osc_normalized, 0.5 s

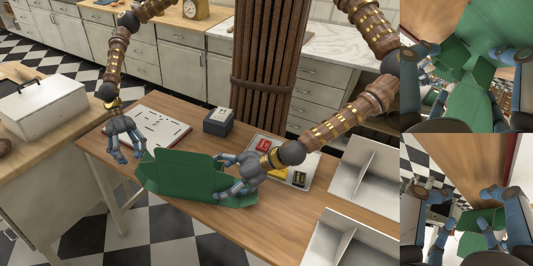R 734 -340 64, 40 48 -78, -37 86 34, 80, tips 0 -50 179, 50 0 179, 0 49 179, -50 0 178. L 703 58 75, 14 -76 -64, -2 64 -77, 136, tips 0 74 179, 83 1 179, 0 -81 179, -83 0 179. Base. Camera 1333 276 863, -69 -33 -65, -41 91 -3

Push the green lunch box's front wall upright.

[0.011, 0.000, 0.005, 0.000, 0.000, 0.000, 0.21, 0.000, 0.012, 0.000, -0.019, 0.000, 0.000, 0.000, -0.016, 0.000, 0.013, 0.000, 0.000, 0.000, 0.004, -0.002, 0.000, 0.000, 0.000, -0.82, 0.000, 0.037, -0.014, -0.010, -0.011, -0.002, 0.000, 0.000, 0.000, 0.010, -0.003, -0.002, 0.000, 0.000, 0.000]
